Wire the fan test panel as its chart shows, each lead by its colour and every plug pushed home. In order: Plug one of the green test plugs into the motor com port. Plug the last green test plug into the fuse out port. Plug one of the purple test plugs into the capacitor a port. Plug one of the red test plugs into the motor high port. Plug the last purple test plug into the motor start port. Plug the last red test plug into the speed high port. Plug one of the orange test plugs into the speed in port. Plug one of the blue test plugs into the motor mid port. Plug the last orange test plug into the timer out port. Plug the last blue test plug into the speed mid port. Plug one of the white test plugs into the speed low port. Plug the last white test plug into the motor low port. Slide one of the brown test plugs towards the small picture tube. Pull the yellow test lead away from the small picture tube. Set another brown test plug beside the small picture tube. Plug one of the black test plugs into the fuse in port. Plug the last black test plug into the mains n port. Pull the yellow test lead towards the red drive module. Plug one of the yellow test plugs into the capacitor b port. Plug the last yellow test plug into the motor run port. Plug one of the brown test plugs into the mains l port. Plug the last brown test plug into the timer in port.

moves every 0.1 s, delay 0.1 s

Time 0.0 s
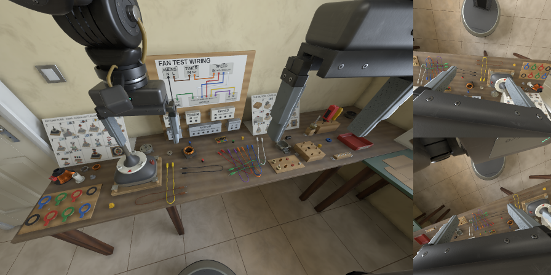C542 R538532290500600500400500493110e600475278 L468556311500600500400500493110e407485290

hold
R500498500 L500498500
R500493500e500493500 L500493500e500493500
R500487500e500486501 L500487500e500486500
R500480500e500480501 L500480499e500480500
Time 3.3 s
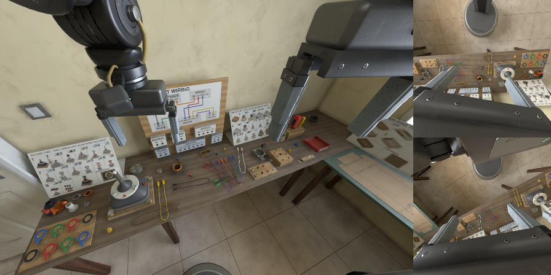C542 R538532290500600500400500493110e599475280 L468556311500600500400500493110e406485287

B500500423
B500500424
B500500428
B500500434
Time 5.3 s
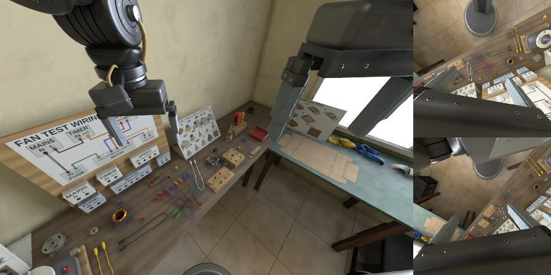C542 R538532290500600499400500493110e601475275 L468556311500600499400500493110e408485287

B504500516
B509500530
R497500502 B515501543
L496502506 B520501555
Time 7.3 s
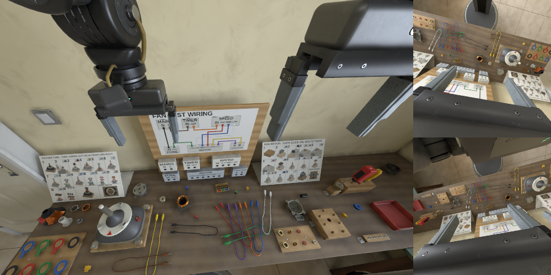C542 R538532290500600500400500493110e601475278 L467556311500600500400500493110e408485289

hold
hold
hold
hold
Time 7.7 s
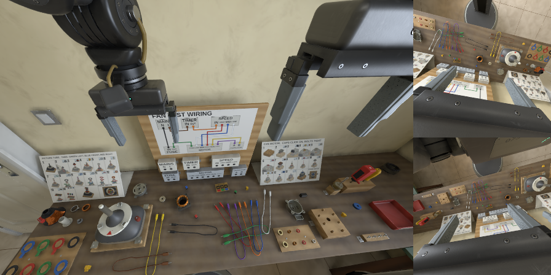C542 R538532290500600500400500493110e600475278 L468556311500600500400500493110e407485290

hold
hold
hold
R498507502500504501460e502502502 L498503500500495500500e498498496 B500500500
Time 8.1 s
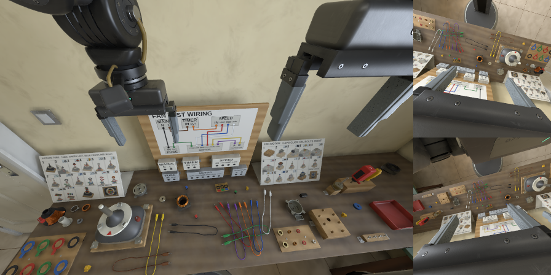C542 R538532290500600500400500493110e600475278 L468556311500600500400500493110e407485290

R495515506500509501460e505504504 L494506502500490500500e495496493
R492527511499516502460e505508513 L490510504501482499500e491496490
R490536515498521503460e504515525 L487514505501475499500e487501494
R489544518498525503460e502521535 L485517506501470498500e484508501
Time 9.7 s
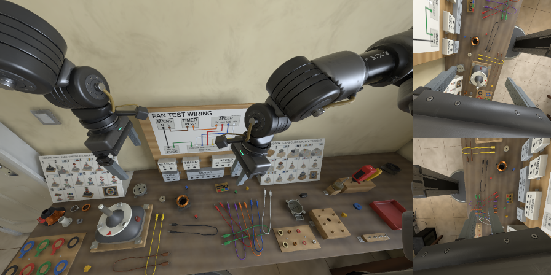C542 R523599313482598495479501598028e595511320 L444582318508600504512503401110e383502291

R496545509493532503500 L483519504497467496500e482516496
R498544507493531503500 L483520504497467496500
R499542505492531502500 L483519504497467496500
R501541503491532502500 L483518503497467495500
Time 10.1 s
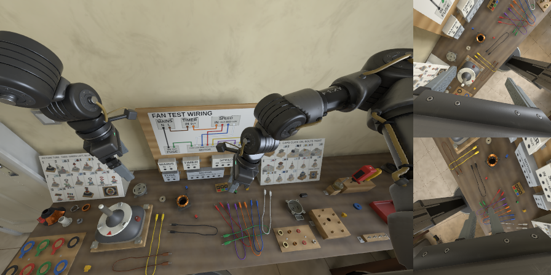C542 R521618316475597494523512597028e596528327 L437590320512599505556498417110e376509290

R502541500491532502500 L483518503496466495500
R504539498491532503500e513537501 L482518502496466495500
R505537497490532503500 L482518501495467495500
R506536495489532502500 L483517500495467495500e483516489
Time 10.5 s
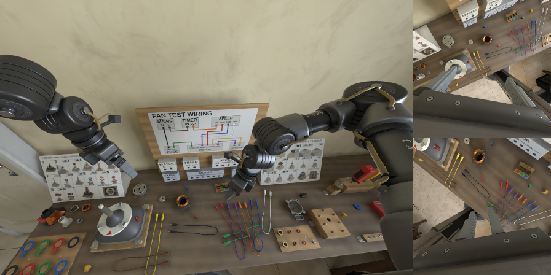C542 R522635316469595493562525574028e599544329 L430598321516598506587489452110e368518288

R506536493488532502500 L483516500495467495500e485515488
R506535492488531502500 L483516499495467496500e485515488
R506534491488531502500 L483517498494467496500e485516488
R505533491487531502500 L483516496494467496500
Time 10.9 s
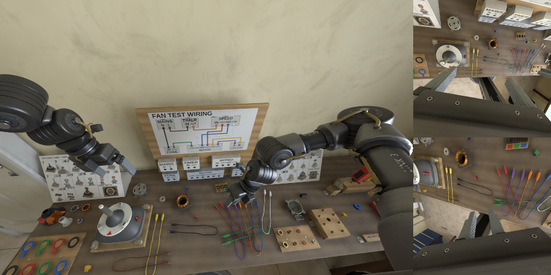C542 R525650314464593492586537534028e606559327 L423605321520598507598480499110e360524283

R505533491486531502500 L483515495494467496500
R505533491485531502500 L483515494494467496500
R504533491485531502500 L482514494494467496500
R503533491485530502500e511529485 L483513492494468496500
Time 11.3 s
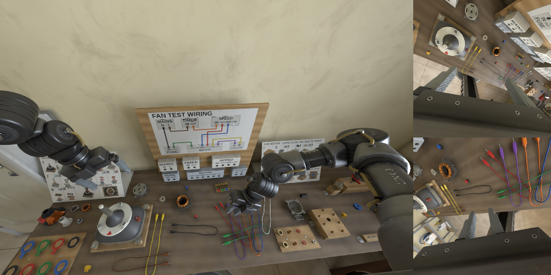C542 R527663310458590491590541486028e612574322 L416611320522597508586477545110e355531277

R502533491484530501500 L483513491493467497500
R502533492484530501500 L483513489493467497500
R502533492484529501500 L482512489494467498500
R502535492483529501500 L482512488494467498500
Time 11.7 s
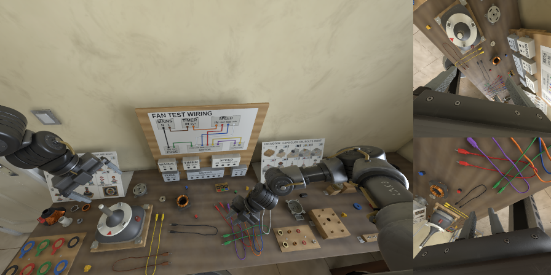C542 R528677307452587490574534442028e616585316 L409617316523597510555479581110e350537270

R500535492482528501500 L484511488494467498500
R500536492482528501500 L484511487494467498500
R500535493483526501500 L483511486494467498500
R500531494485522501500 L483511485495467498500
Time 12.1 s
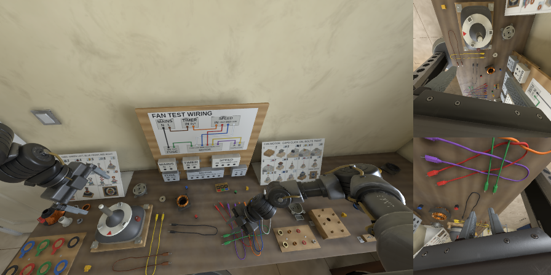C542 R528692303447584489543516411028e617598309 L402621311520597512512486598110e345542262

R499526495488517500500e496517490 L483511485495467498500
R499520496492512500500e495512494 L483510485495467498500
R500515497495507500500 L482510484495467498500
R501510500498504500500 L483510484496466498500
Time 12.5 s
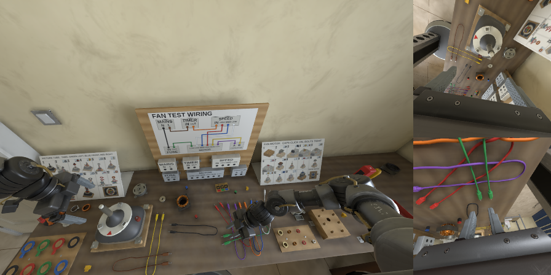C542 R528702301444582488522501403028e616606304 L395626305517598514465493593110e343547253

R500505500 L483509484497467499500
L484509483497468499500
L485508484497469498500
L487507487498473498500
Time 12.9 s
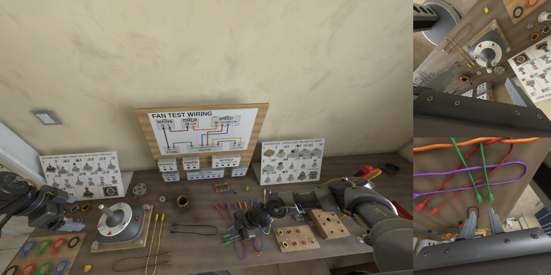C542 R528704301444582488520500402028e615608303 L389629299513598516431497572110e341552243

L489506489499479499500
L493504492499485500500
L496502494499490500500
L498501497500495500500
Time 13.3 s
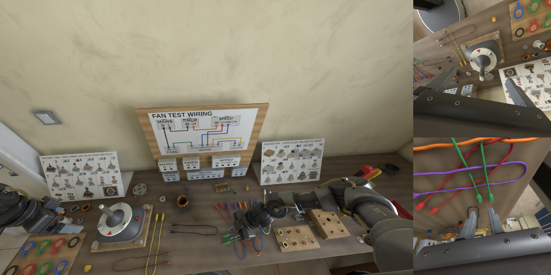C542 R528704302444582489520500402028e615607303 L384632294509598517411500545110e340555237

L498501499500498500500
hold
hold
hold
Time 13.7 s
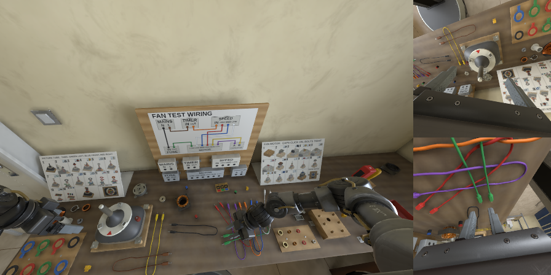C542 R528704301444582489520500402028e615607303 L383632293509598518409500542110e340555235

R498505500
R496511500
R494519500499501500500
R494523500
R496522499
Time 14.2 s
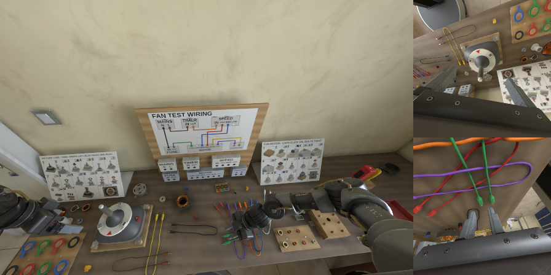C542 R526708302444582488520500402028e613610303 L383632293509598518409500542110e340555235

R498517500
R500511500
R500505500
hold
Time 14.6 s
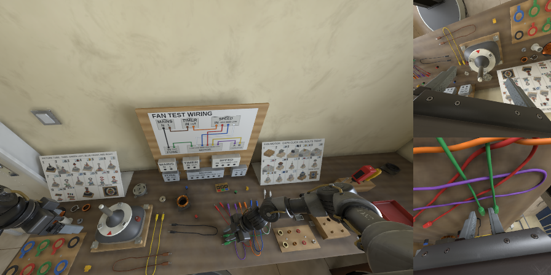C542 R525715302444582488520499402028e609615302 L383632293509598518409500542110e340555235

R500501500
R500500500500500500472
hold
hold
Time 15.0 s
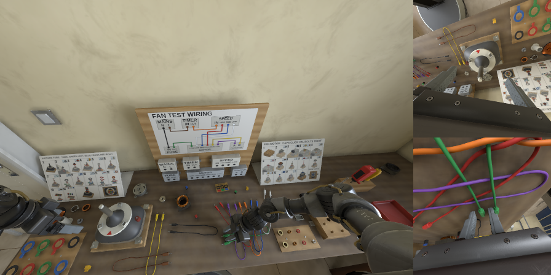C542 R525716302444582488520500402023e609615301 L383632293509598518409500542110e340555235

hold
hold
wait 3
R501491500500500499500
R502481499499500497500
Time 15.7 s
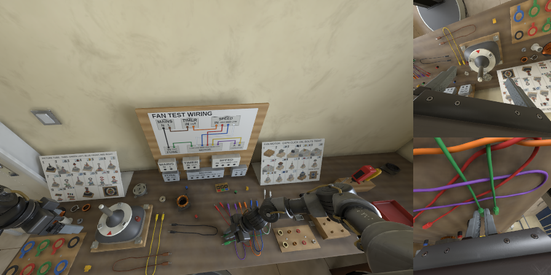C542 R525716302444582488520500402011e609615301 L383632293509598518409500542110e340555235

R504465499498499495500e509477515
R506453499497498494500e511468520
R510443501496498493500e512461521
R512439501495498493500e511458520
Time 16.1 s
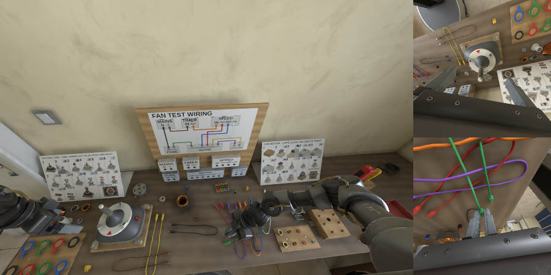C542 R526706301448584487520497402011e612606306 L383632293509598518409500542110e340555235

R515437501494498494500e511455518
R517437501494497495500
R521438502493497498500
R523439502493498501500
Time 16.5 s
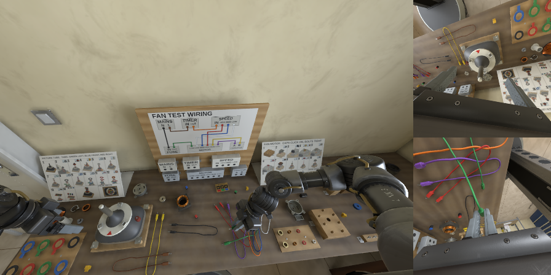C542 R531681302456587480522489403011e618589313 L383632293509598518409500542110e340555235

R524438502492499504500
R522438501493499506500
R519436502493499507500e529461481
R515436502494499507500e526462479
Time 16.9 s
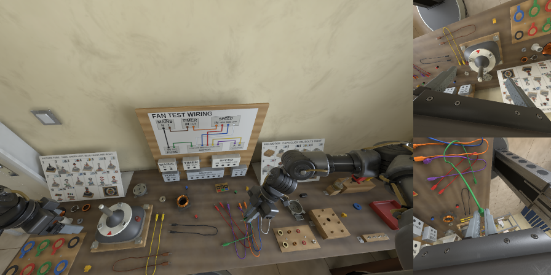C542 R542653303453583471524480405011e630572309 L383632293509598518409500542110e340555235

R512434504496500507500e523463480
R508435504497500506500
R507434505499500505500
R506434506501500504500
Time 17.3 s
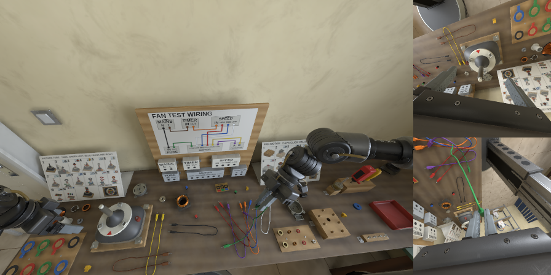C542 R547627304446577467526478406011e639558300 L383632293509598518409500542110e340555235

R505434507503501502500
R504435506505501501500
R503438507506501500500e504469488
R502440507507502499500
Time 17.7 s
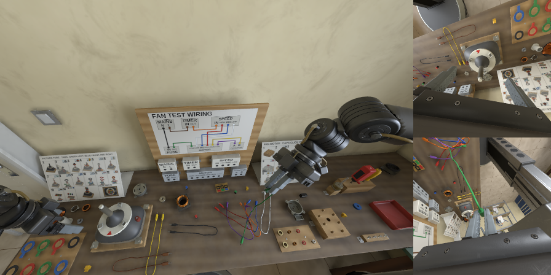C542 R549601307443577471526483405011e643547294 L383632293509598518409500542110e340555235

R501449507507502498500
R501460505506501498500
R501472504504501498500
R501481504503501499500
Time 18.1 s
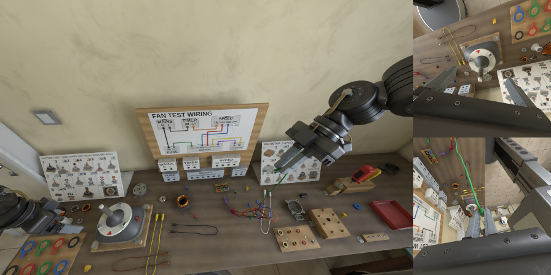C542 R550581309444580479523491403011e644536291 L383632293509598518409500542110e340555236

R500490503
R500495501501500500500
R500498500
hold
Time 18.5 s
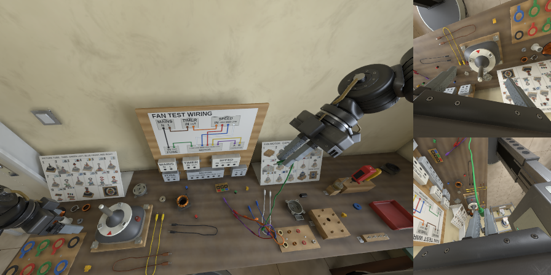C542 R550574310445581483522494403011e643533290 L383632293509598518409500542110e340555235

hold
hold
hold
hold
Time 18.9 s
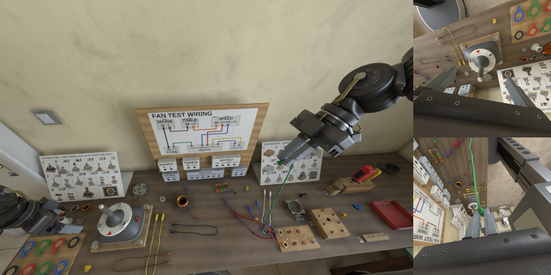C542 R550574310445582483522494403011e643533291 L383632293509598518409500542110e340555235

hold
R496504499498500500500
R489509499496501500500
R481517499494502499500
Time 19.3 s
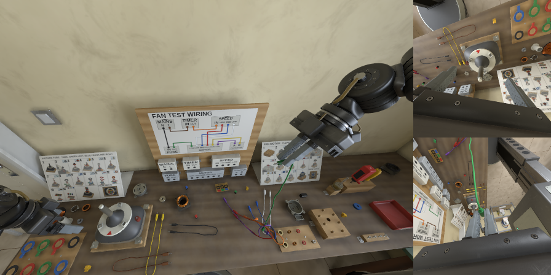C542 R549574310445581482522493403011e642533291 L383632293509598518409500542110e340555236

R474523499492502499500
R469528498491502499500e480506528
R466530497492503499500
R466530497494504499500
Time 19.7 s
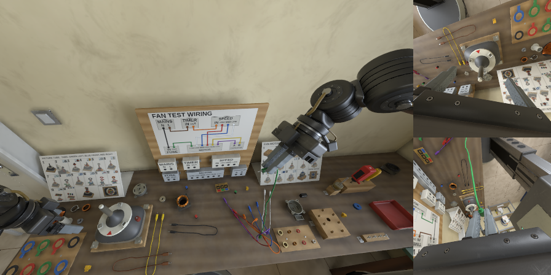C542 R540583310445580475520483403011e636535301 L383632293509598518409500542110e340555235

R466532496495504500500
R467532496497504500500
R467533497498504499500
R468533497499503499500
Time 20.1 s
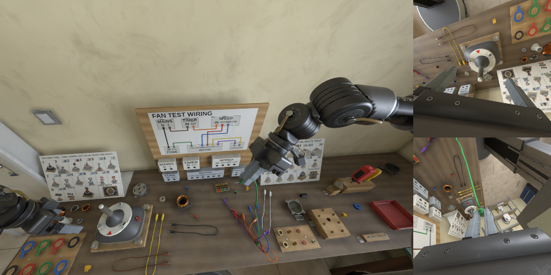C542 R526596308445578471515475404011e626541313 L383632293509598518409500542110e340555235

R467534497500503499500
R468534497501504500500e467519521
R469534497502504500500e469520520
R470535496502504500500
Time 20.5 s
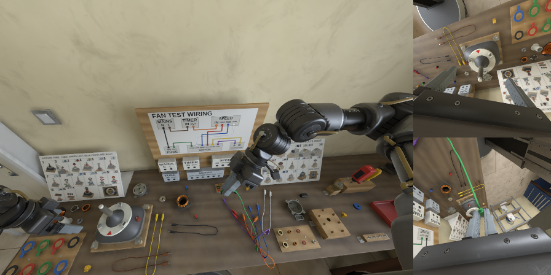C542 R512610307445579473510474404011e613549323 L383632293509598518409500542110e340555235

R470534496503504499500
R471534497503504499500
R472533497503504500500
R477529497503503500500
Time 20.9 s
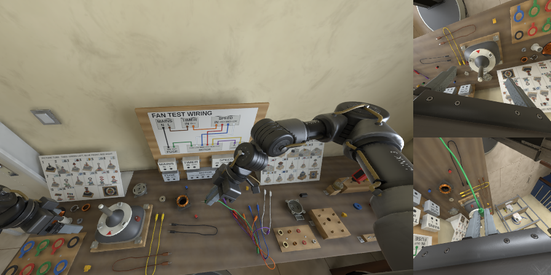C542 R500624306445580479504477403011e599559330 L383632293509598518409500542110e340555235

R482523497503502500500
R488516498502502500500
R492510498
R496505499
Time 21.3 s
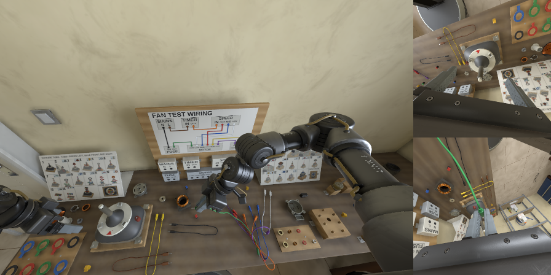C542 R492634304444581483501481402011e590568333 L383632293509598518409500542110e340555235

R498503500
R499501500
hold
hold
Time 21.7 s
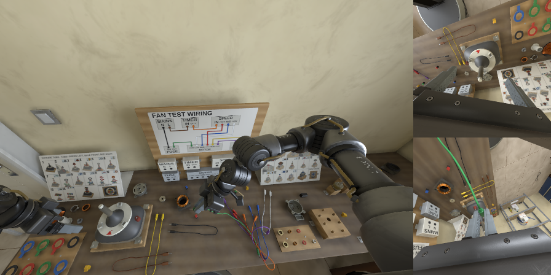C542 R491636304444581484500481402011e588569333 L383632293509598518409500542110e340555235

hold
hold
R505502507500502499500
R510504516500504498500
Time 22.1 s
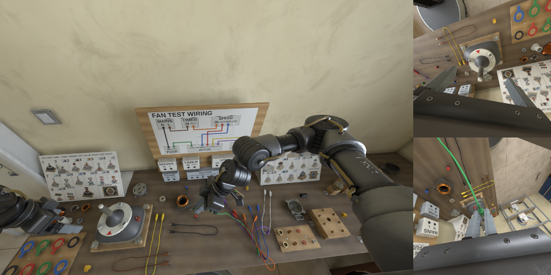C542 R491635304444581484500481402011e588569333 L383632293509598518409500542110e340555235

R517507528499507497500
R524510538499509495500e521492495
R530512545499511494500
R533513549500513494500
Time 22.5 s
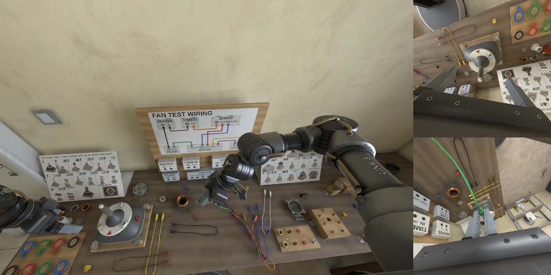C542 R497638314446583488491480402011e594568331 L383632293509598518409501542110e340555235

R535513549500514494500
R537513548500513494500
R539513546500513494500
R539513545500514495500e517497492
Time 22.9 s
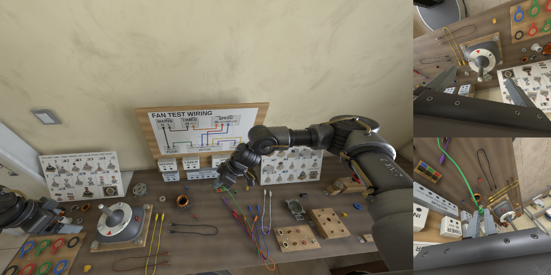C542 R511643334452588496472481406011e603567328 L383632293509598518409500542110e340555235

R542512544500514495500e516497492
R543511542501514495500e516495492
R545511539501515496500
R546509537502515496500
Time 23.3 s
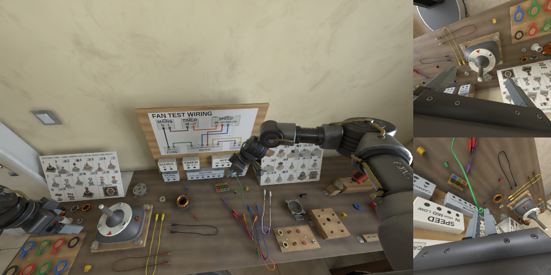C542 R528649352458591505453483413011e610566324 L383632293509598518409500542110e340555235

R546507535502516496500
R545504533502518496500
R543501529502520496500
R541498527503522497500e513494492
